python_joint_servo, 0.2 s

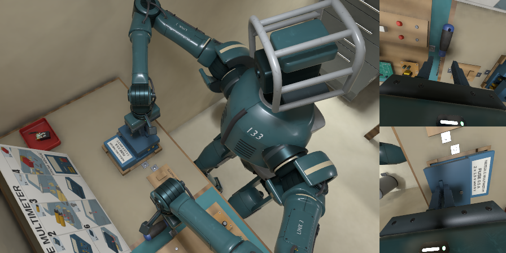R joints 115 50 -115 126 -79 77 -36, 359 -185 91, -1 1 -100, 96 27 -1, 8. L joints 121 34 -120 115 -71 69 84, 395 124 103, 0 0 -100, 22 -98 0, 45. Torso joints 356. Base. Camera 496 311 970, -29 -44 -85, -91 41 10
right.servo_j([2.012, 0.878, -2.006, 2.191, -1.377, 1.338, -0.620])
right.gripper.move(0.008)
left.servo_j([2.110, 0.587, -2.099, 2.009, -1.238, 1.210, 1.462])
left.gripper.move(0.045)
torso.move(0.356)
base.move(0.000, 0.000, 0.000)

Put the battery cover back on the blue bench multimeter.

right.servo_j([2.006, 0.879, -2.010, 2.193, -1.387, 1.332, -0.619])
right.gripper.move(0.000)
